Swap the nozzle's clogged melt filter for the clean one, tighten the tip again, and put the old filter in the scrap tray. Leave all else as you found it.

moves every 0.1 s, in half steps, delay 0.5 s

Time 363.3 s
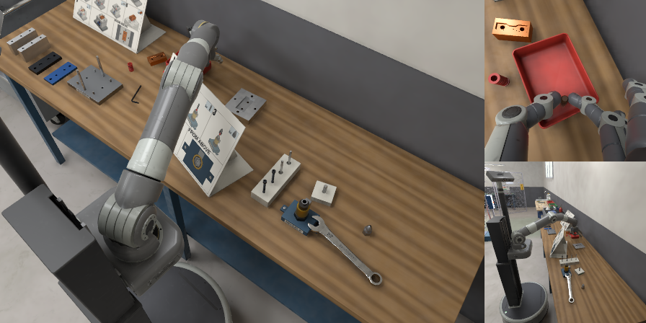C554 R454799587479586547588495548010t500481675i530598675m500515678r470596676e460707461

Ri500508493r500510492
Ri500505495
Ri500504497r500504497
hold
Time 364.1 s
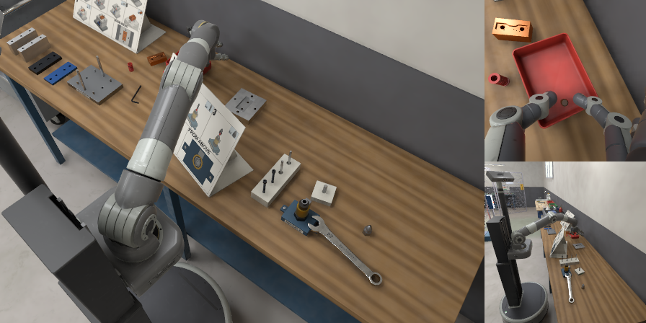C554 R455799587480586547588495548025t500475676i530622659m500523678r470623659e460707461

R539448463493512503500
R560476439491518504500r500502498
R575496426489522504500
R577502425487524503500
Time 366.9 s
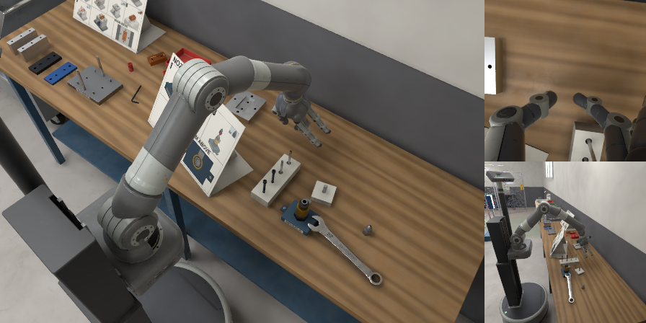C554 R547790495510597520583503444025t500474676i530625657m500523678r470623659e477674423

R537500404497528495500
R520502398497528493500e491478474
R505502401497526493500e486474470
R497500407497524495500
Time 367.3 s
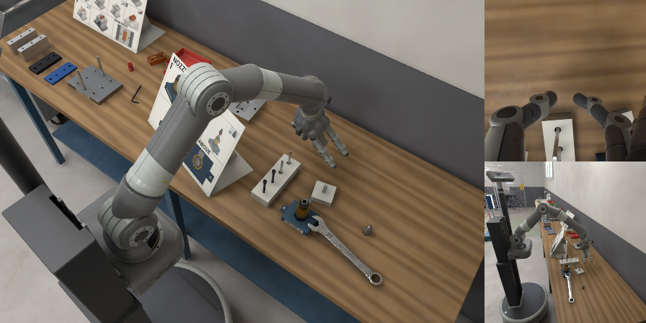C554 R562791477515598515569500428025t500474676i530625657m500523678r470623659e480674419

R497502430499518496500
R497502454498512498500
R499500475498506500500
hold
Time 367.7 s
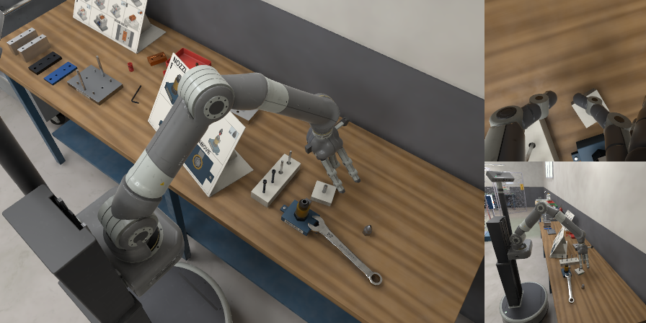C554 R571792455522597509552497415025t500474676i530625657m500523678r470623659e480671414

hold
hold
R500504500
R498510500
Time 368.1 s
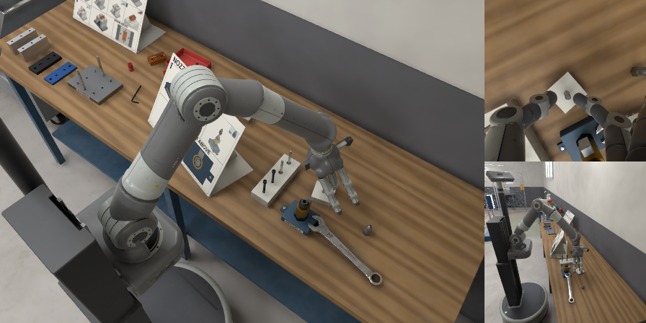C554 R571792439526596505539495408025t500475676i530625657m500523678r470623659e477667410

R498518500
R500524500
R500526500
R500522500
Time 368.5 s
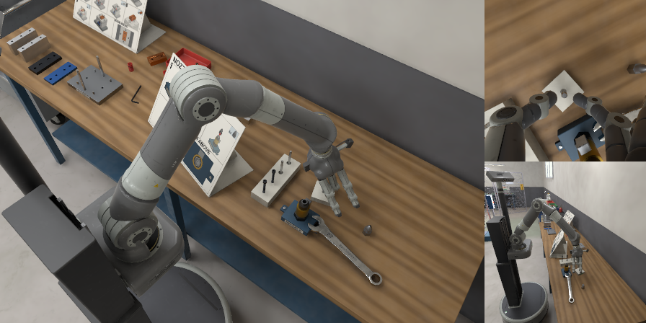C554 R571792438526596505538494408025t500474676i530625657m500523678r470623659e477667410

R498516500
R500510500t500503500m500496500r500502498
R500504500t500504500m500495500
hold
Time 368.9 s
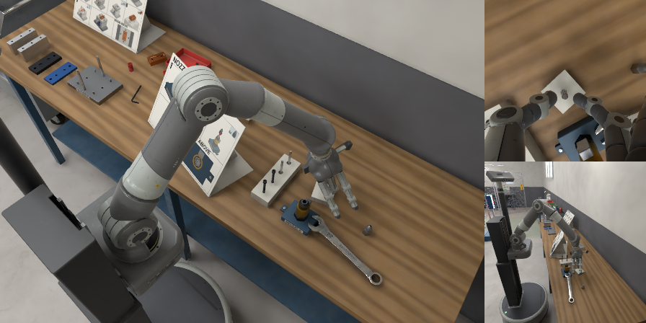C554 R570795438526597505538494408025t500474676i530625657m500523678r470623659e479668411

Rt500504500m500495500
Rt500504500m500495500
Rt500504500m500495500
Rt500504500m500495500
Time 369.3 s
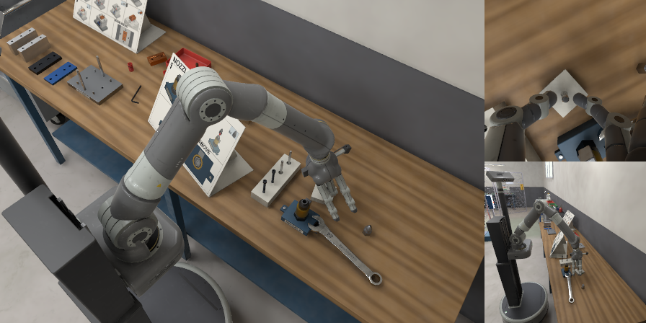C554 R570799438526597505538494408025t500475676i530625657m500523678r470623659e480670411

Rt500504500m500495500
Rt500501500m500497499
Rt500504498i500497502m500492496r500500499
Rt500507497i500493506m500487494r500496504
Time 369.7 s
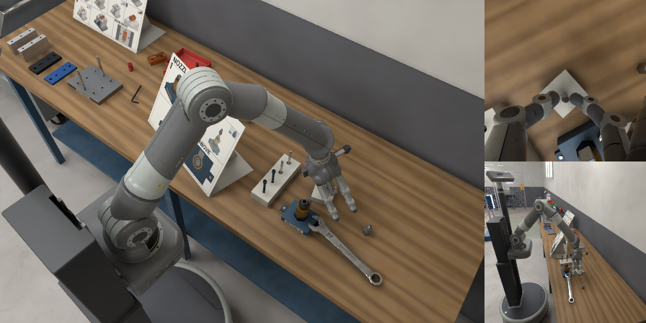C554 R570799438526596505538494408014t500479675i530625657m500516678r470622660e480670411

Ri500492506r500493506
R500496500t500508497i500492506m500487495r500492506
R500490500i500492506r500493505
R500482500i500492505m500488495r500494504
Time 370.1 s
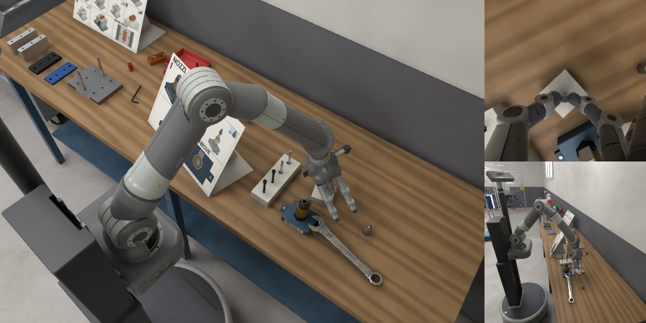C554 R570799438526596505538494408009t500482676i530625657m500514679r470622660e480669411

R500474500i500492505r500494504
R500464500i500492505r500494504
R500454500i500492505r500494503
R500448498i500492505
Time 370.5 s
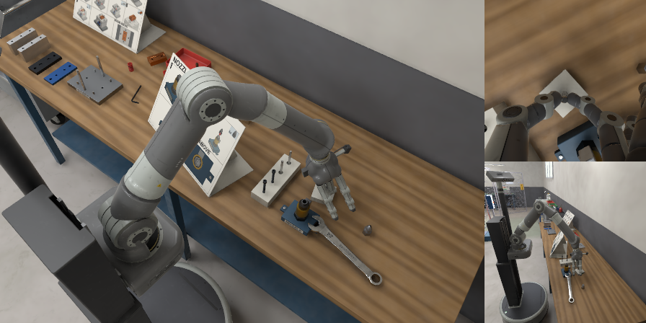C554 R570799438526597505538494408007t500482675i530615665m500512678r470613666e480669411

R497446495500502500500i500492504r500497501
R482446480500504500500r500495503
R463446461500504500500r500494503
R450448446500506500500i500497501
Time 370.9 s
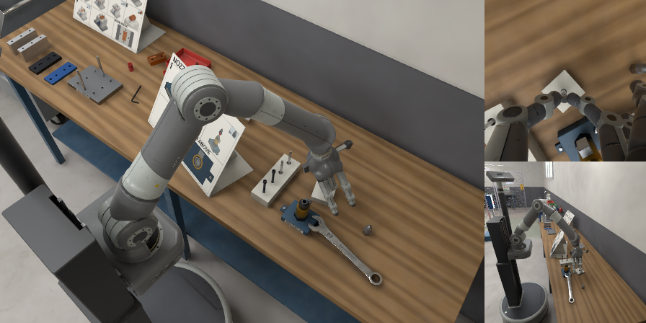C554 R570792438526596505539494408007t500482675i530606671m500512678r470606671e478667410

R444454439500508500500
R440458434500508502500r500497501
R440460436500508502500
R452476447498508502500
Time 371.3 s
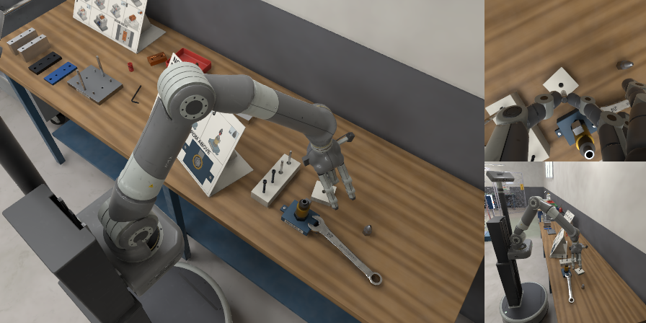C554 R568780435526596504537494407007t500482675i530597675m500512678r470601674e471662407

R465494464
R482508480500502502500
R495512493
hold
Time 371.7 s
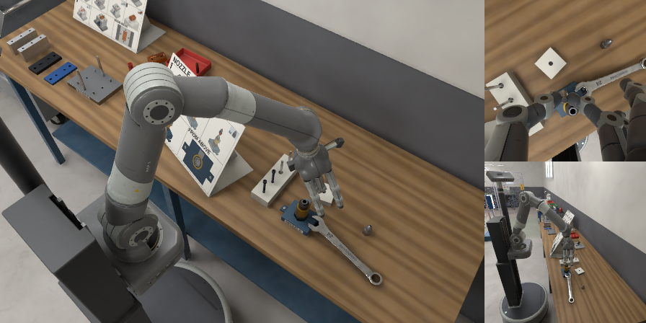C554 R555770421527596504532495405007t500482675i530595676m500512678r470595676e457654396

hold
R500500500
hold
hold
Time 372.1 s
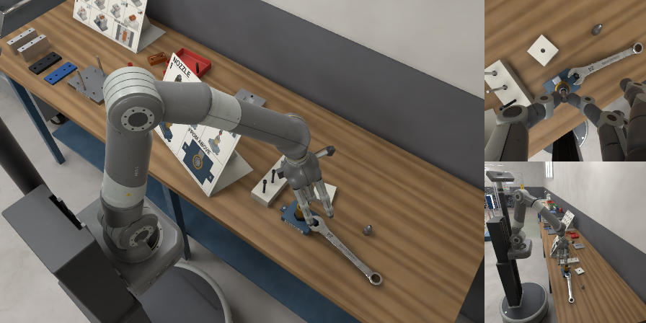C554 R549769414527596503529495404007t500482675i530594676m500512678r470594676e449650389

hold
R500502500
R500506500502500502500
R500510498
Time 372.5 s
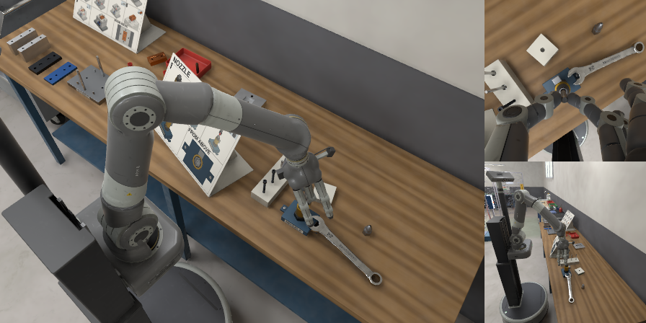C554 R549770414527596502529495404007t500482675i530594676m500512678r470594676e450651390

R500510498502500502500
R498510500
R500508500
hold
R500502500
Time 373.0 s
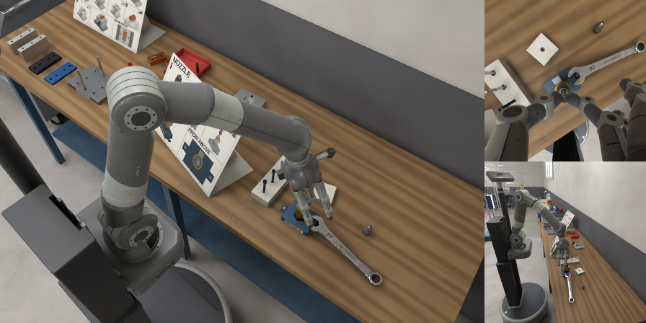C554 R549771414526597503529495404007t500482675i530594676m500512678r470594676e451651390

hold
hold
hold
R500502500
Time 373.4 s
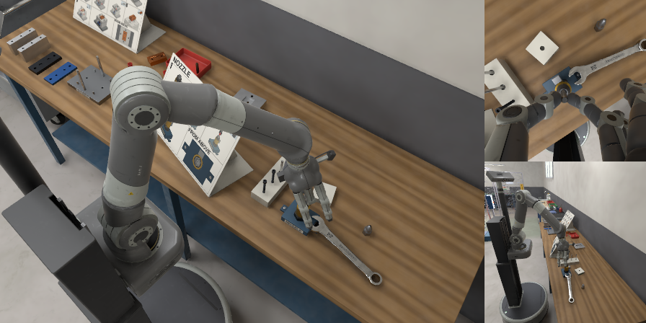C554 R549773414525597503529496404007t500482675i530594676m500512678r470594676e452651391

R500506500
R500516500
R500522498
R500524498
R500522500
R498516500
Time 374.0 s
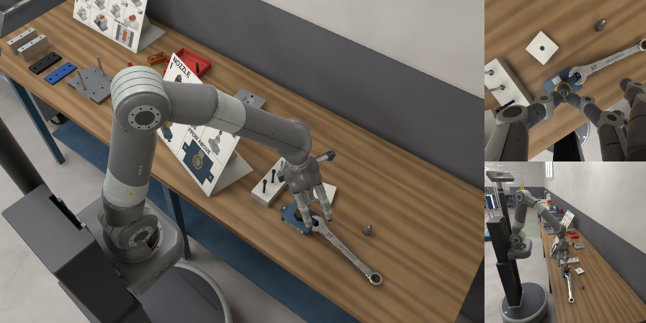C554 R549773414525597504529496404007t500482675i530594676m500512678r470594676e452651391

R500510500
hold
hold
hold
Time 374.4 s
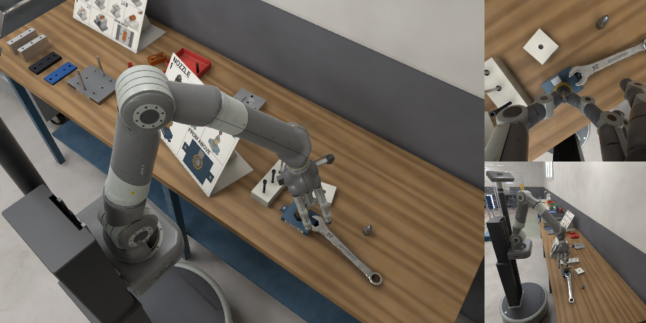C554 R549777414525597503529496404007t500482675i530594676m500512678r470594676e455652393

Rt500506498m500491497
Rt500502499m500497499
Rt500499500m500501500
Rt500498500m500502500
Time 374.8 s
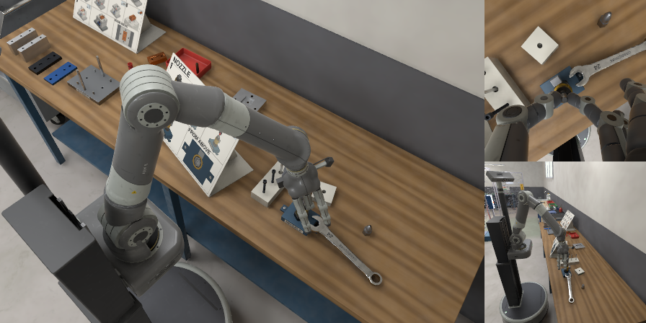C554 R549780414525597503529496404007t500482675i530594676m500512678r470594676e456653394

Rt500496500m500503500
Rt500495500m500504500
Rt500489500i500514493m500512500r500515492
Rt500492500i500520489r500517491
Ri500522486r500517490
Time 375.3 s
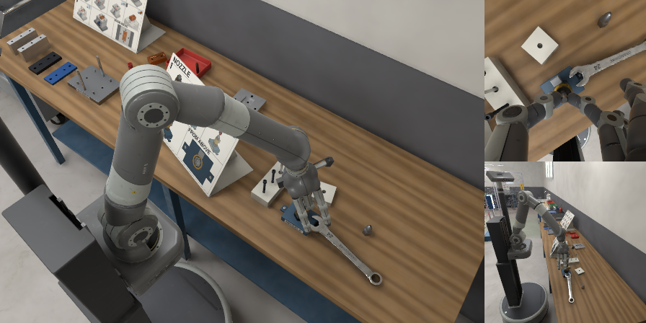C554 R549780414525597503529496404009t500481676i530594676m500514678r470594676e456653394

R500498500i500516489r500516489
R500490500i500511491r500514490
R500476500500498500500i500507495m500501500r500510492
R506460501498492500500
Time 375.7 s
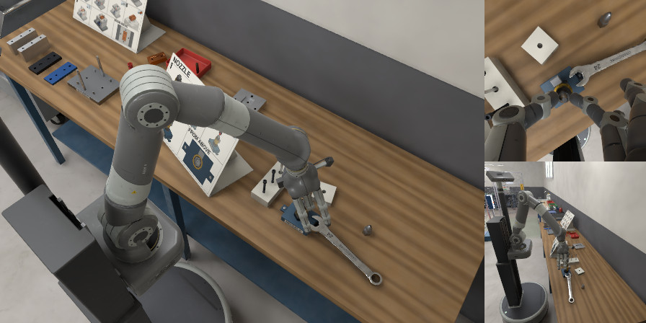C554 R549780414525597503529496404020t500476676i530597675m500519678r470597675e456653394

R518460504494478501500i500504496r500502498
R537484510487454503500i500502498r500503497
R550508513483436504500r500504496
R556516514483430504500
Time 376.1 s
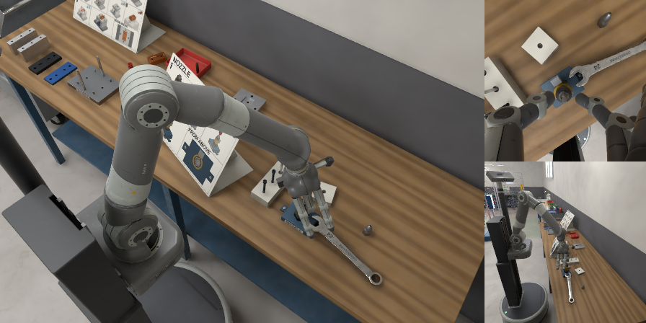C554 R549779414525597503529496404033t500471676i530622660m500527678r470620661e455652393

R553516511485430505500
R553516509487430505500
R554518507487428503500
R553518503487428503500
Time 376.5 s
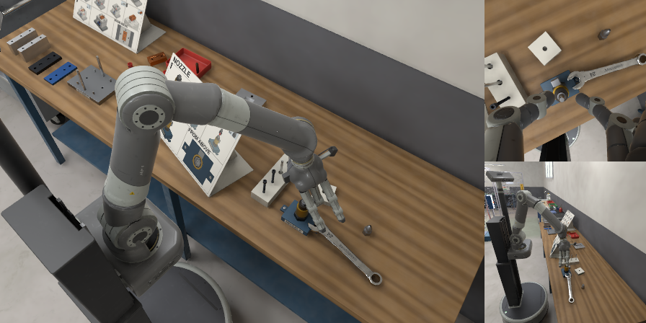C554 R553772415524597503547492412034t500471676i530624657m500527678r470622660e456653393

R551518501489430504500
R553520499489430504500e560534486
R552522495489430504500
R551522490491428504500
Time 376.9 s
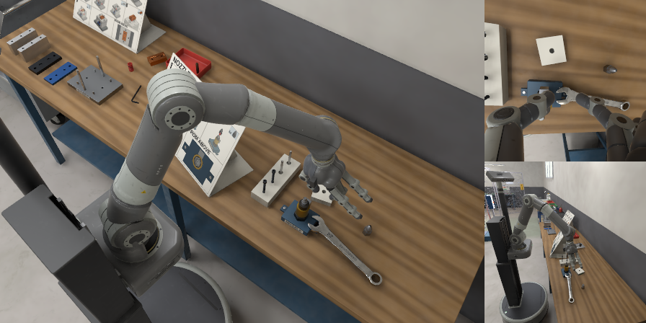C554 R565776418518598502585486450034t500471676i530625657m500527678r470622660e469658397

R549522490493428505500
R550522486493430505500
R547522481493428505500
R544524477495428505500
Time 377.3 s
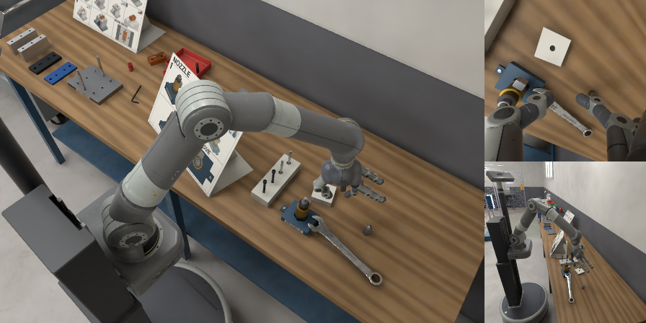C554 R576780419513599501599487503034t500471676i530625657m500527678r470622660e483666396

R541524472495430505500
R538524467495428503500
R534522466497430503500
R530520465499436506500
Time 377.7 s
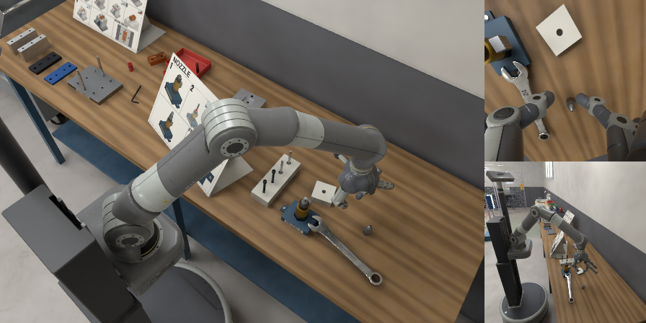C554 R587785416508600501583493556034t500471676i530625657m500527678r470622660e495675392

R525518469499446504500
R517514477500462502500
R509506488500478502500
R503502495498490500500
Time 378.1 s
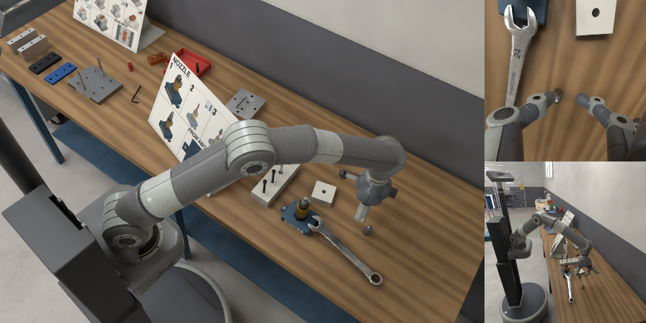C554 R597791410504600500541498591034t500471676i530625657m500528678r470622660e505685387

hold
hold
hold
R500508500500502500500
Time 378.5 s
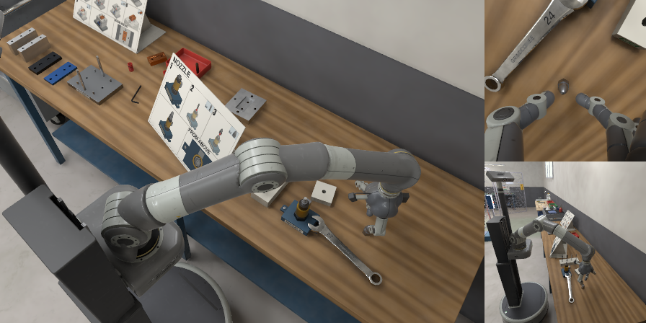C554 R602794404500600500501500600034t500471676i530625657m500528678r470622660e511692382

R500518502
R500532502500502500500
R500542500
R498546500500502500500
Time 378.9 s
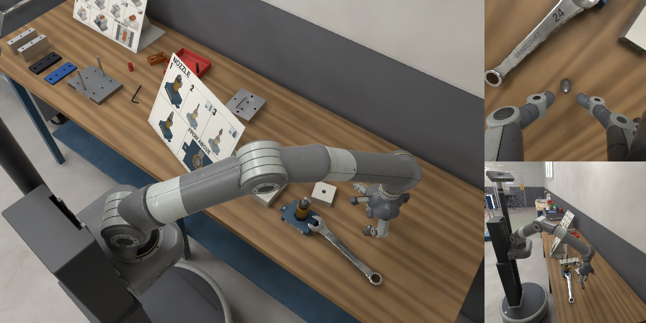C554 R602795403500600500496500600034t500471676i530625657m500528678r470622660e511693382

R500540500
R500530500
R500518500t500504500m500495500r500503497
R500508500m500494500
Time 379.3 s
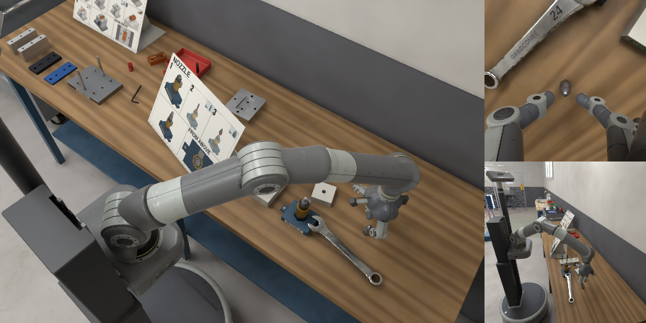C554 R602799403500600500498500600034t500471676i530625657m500528678r470622660e512695382

Rt500504500
Rt500504500m500494500
Rt500504500m500494500
Rt500504500m500494499
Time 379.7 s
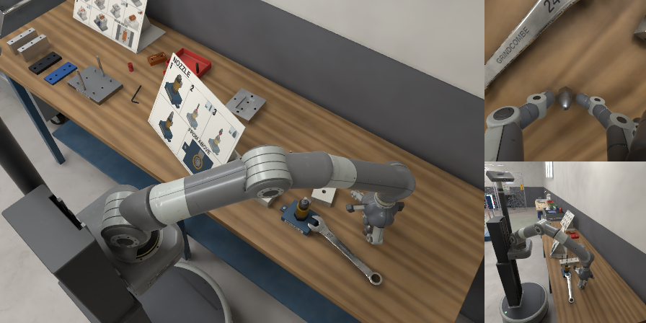C554 R602808403500600500498500600034t500471676i530625657m500528678r470622660e514698382

Rt500502499m500496498r500503497
Rt500506498i500495504m500489496r500501499
Rt500510496i500493506m500483493r500497503
R500498500t500511496i500493506m500482493r500494505
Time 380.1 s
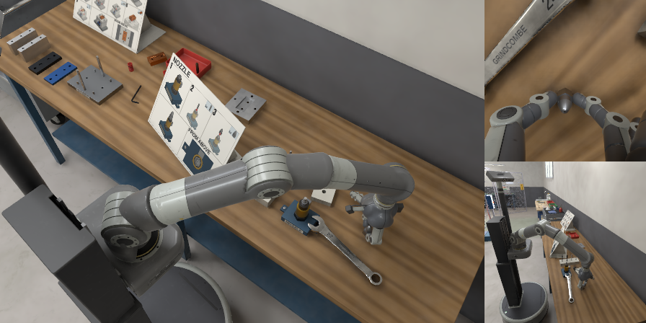C554 R602809403500600500498500600022t500475676i530625657m500521679r470621660e515699382

R500488500t500512496i500492506m500482493r500492506
R500474500i500492506r500492506
R498452502i500492506r500494504
R491432502500494500500i500492505r500495503
R468426507500474500500i500492505
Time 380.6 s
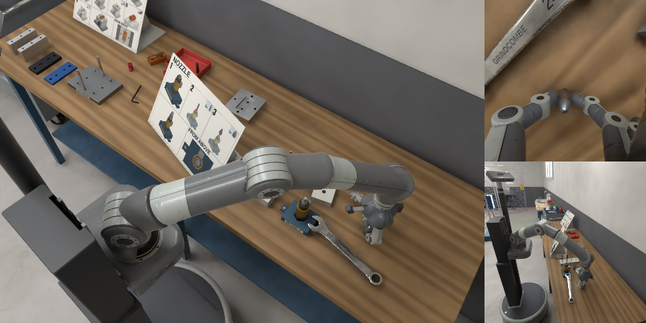C554 R602809403500600500498500600019t500476676i530621660m500519678r470619662e515699382

R442430512500454502500i500492505r500495503
R423440516500438502500i500492505r500494503
R414450519500428502500
R410454522500422502500i500497501r500496502
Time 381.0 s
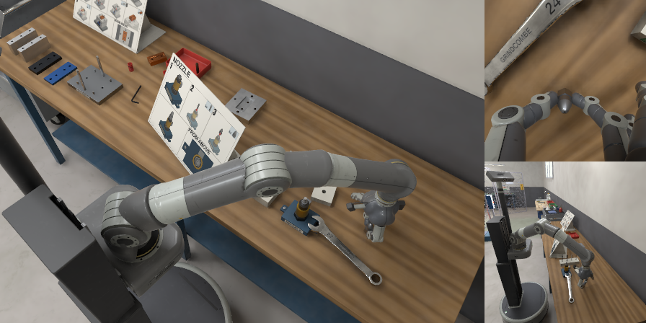C554 R602803403500600500498500600018t500477675i530612667m500519678r470611669e513696382

R408454521500422502500i500499500r500495502
R408454521500424502500
R408456521500424502500i500497501r500495502
R410456522500424502500
